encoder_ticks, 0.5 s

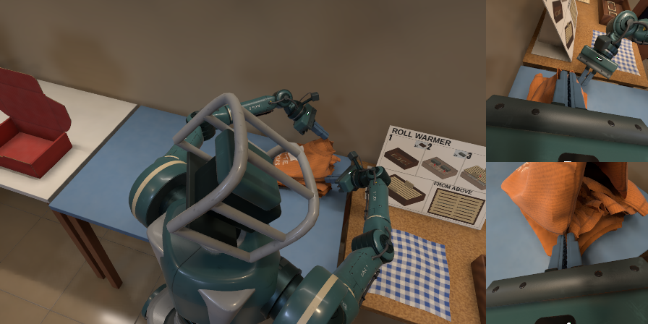R joints 69 6 -62 33 -76 68 -77, 630 12 885, 3 75 -67, 100 -3 1, 4. L joints 80 32 -73 61 -62 54 -52, 663 93 1038, 33 -77 -54, -92 -39 -1, 2. Torso joints 389. Base. Camera -206 -237 1808, 53 43 -73, 66 -75 4
2828,2116,1344,2421,1184,2820,1169,4,2961,2408,1215,2744,1347,2660,1459,2,389,0,0,2048

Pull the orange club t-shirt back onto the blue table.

2785,2213,1329,2616,1161,2773,1288,2,2961,2408,1215,2744,1347,2659,1459,1,389,0,0,2048
